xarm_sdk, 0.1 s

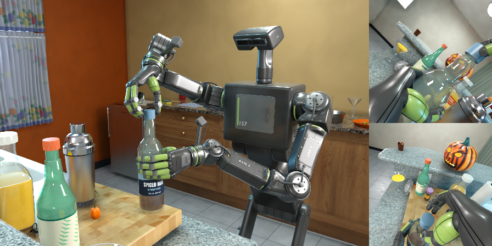R 615 -75 351, 9 34 -94, 97 -25 0, 42, tips 15 18 125, 24 76 125, 6 75 125, -10 40 66, -21 39 60. L 626 -90 215, 57 -82 -5, -82 -57 -5, 49, tips 22 -15 123, 23 -81 124, 5 -77 126, -12 -81 122, -25 -91 108. Camera 1282 558 513, -78 -59 -21, -60 80 0
right.set_servo_cartesian([615.1, -75.4, 350.8, 179.9, -20.6, 75.6])
right.set_gripper_position(375)
right.move_thumb(15.1, 18.1, 124.6)
right.move_index(23.6, 75.6, 125.3)
right.move_middle(5.7, 75.2, 125.3)
right.move_ring(-9.9, 40.3, 66.2)
right.move_little(-21.3, 38.8, 59.9)
left.set_servo_cartesian([625.5, -90.0, 214.6, -133.5, -86.0, -101.9])
left.set_gripper_position(433)
left.move_thumb(22.2, -15.2, 123.3)
left.move_index(23.1, -81.2, 124.2)
left.move_middle(5.0, -77.2, 126.4)
left.move_ring(-11.9, -81.2, 121.8)
left.move_little(-25.4, -90.5, 108.3)

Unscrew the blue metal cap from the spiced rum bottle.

right.set_servo_cartesian([616.2, -74.5, 349.5, 180.5, -20.6, 54.8])
right.set_gripper_position(372)
right.move_thumb(14.9, 17.8, 124.6)
right.move_index(23.6, 76.2, 125.3)
right.move_middle(5.7, 75.2, 125.2)
right.move_ring(-9.9, 40.4, 65.7)
right.move_little(-20.9, 38.6, 60.0)
left.set_servo_cartesian([627.3, -88.8, 196.6, -165.8, -86.7, -69.3])
left.set_gripper_position(303)
left.move_thumb(19.8, -57.6, 110.4)
left.move_index(20.9, -58.7, 120.9)
left.move_middle(4.7, -62.5, 121.7)
left.move_ring(-12.2, -75.7, 121.3)
left.move_little(-27.2, -85.3, 109.9)
